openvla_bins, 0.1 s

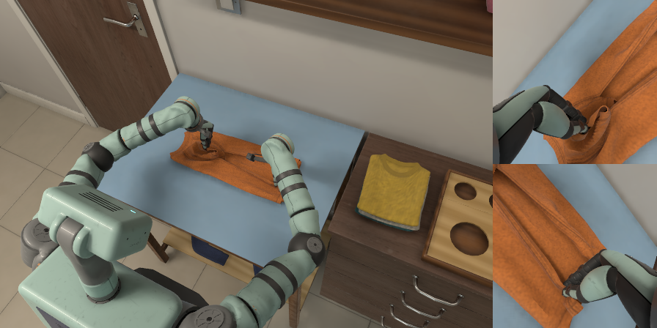R 98 57 1272, -10 83 55, 42 -47 78, 0, tips 13 32 105, 18 41 105, 3 42 105. L -133 -65 1324, -4 77 64, -43 57 -71, 0, tips 14 -32 105, 18 -41 105, 3 -38 106. Base. Camera 1125, -10 -55 -83

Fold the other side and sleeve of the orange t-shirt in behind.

128 128 128 128 128 128 0 128 128 128 128 128 128 128 128 128 126 132 122 129 128 128 0 128 128 128 128 128 128 128 128 128 128 128 128
